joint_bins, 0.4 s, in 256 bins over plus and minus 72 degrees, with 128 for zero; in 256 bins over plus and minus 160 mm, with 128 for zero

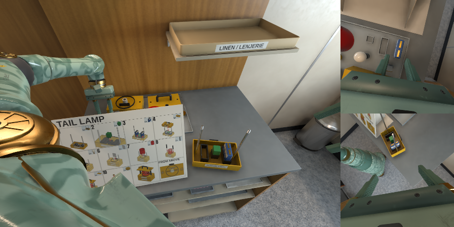R joints 91 24 -81 55 -102 107 70, 572 -121 289, -16 47 -87, 95 31 0, 110. L joints 65 82 -88 66 140 -102 -120, 298 595 114, -25 -29 -92, -76 65 0, 42. Torso joints 410. Base. Head 39 46. Camera 106 51 618, 54 44 -72, 63 -78 0

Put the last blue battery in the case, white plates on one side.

128 128 128 128 128 128 128 255 125 127 127 127 127 131 125 98 128 128 128 128 128 128
